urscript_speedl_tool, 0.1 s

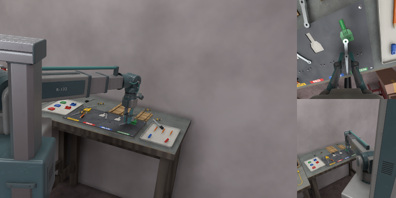R -42 561 1295, 0 100 0, 81 0 -58, 10. Base. Camera 607, 4 31 95, 99 -13 0

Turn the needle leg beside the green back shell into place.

speedl(in_tool([0.004, 0.004, 0.014, 0.00, 0.00, -0.15]), a=5)
rq_move(234)
set_base([0.000, 0.000, 0.00])
